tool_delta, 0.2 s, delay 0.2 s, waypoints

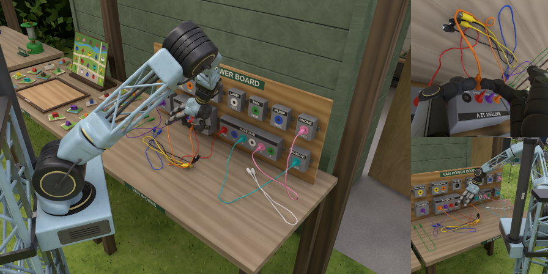R -57 832 1366, -27 92 29, -93 -32 17, 7, tips 0 -18 158, 30 107 170, 0 12 161, -30 107 170. Base. Camera 985, 0 54 84, 100 -1 0

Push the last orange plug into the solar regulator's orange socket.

R452605475468481544493t500515491i500499501m500476483r500499500 B500500500
